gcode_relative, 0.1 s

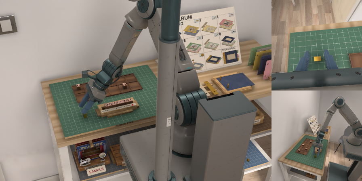R 462 294 884, 0 63 -78, 100 0 0, 38. Base. Camera -822 492 1932, 76 -26 -60, -33 -94 -1

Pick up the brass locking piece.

G91 G1 X0.0 Y0.1 Z-6.6
